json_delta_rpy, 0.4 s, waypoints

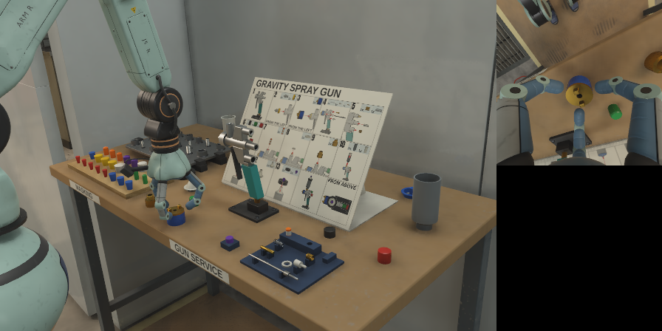R 334 2 808, 0 0 -100, 84 55 0, 51, tips 0 -34 135, 29 17 135, -29 17 134. Base. Camera -170 -836 1268, 62 70 -35, 73 -68 -7

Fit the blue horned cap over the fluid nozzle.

{"arm": {"position": {"x": 0.4, "y": 0.3, "z": -13.2}, "rotation": {"roll": 0.0, "pitch": -0.2, "yaw": 0.0}, "grip": 0.28, "thumb": {"thumb_x": 0.0, "thumb_y": 6.0, "thumb_z": -2.0}, "index": {"index_x": -5.8, "index_y": -3.9, "index_z": -1.7}, "middle": {"middle_x": 6.1, "middle_y": -3.9, "middle_z": -1.6}}, "base": {"forward": 0.0, "left": -0.1, "turn_left": 0.0}}
